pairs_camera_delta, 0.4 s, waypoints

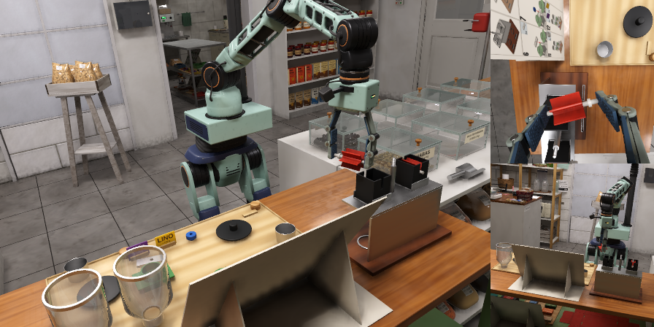R 254 -19 919, 6 91 41, -71 -25 66, 85. Base. Camera 647, -8 -91 -41

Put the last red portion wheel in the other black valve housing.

position x=+50 y=-4 z=-1 rotation rx=+1.1 ry=+14.3 rz=+6.1 grip=-10 | base forward=+0 left=+0 turn_left=+0.0
